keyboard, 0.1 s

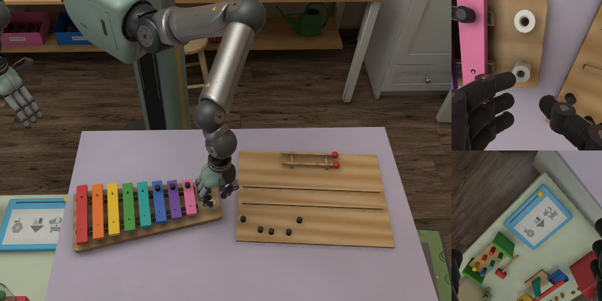R -610 1005 954, 0 100 0, 78 0 -63, 126, tips 0 -75 145, 23 74 147, 0 74 147, -23 74 147. L -20 1104 711, -6 100 0, 98 6 19, 24, tips 0 22 145, 23 -20 146, 0 -20 146, -23 -19 146. Base. Camera 1210, 0 79 62, 100 -1 0

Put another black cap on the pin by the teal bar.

L> d20 f4 s6
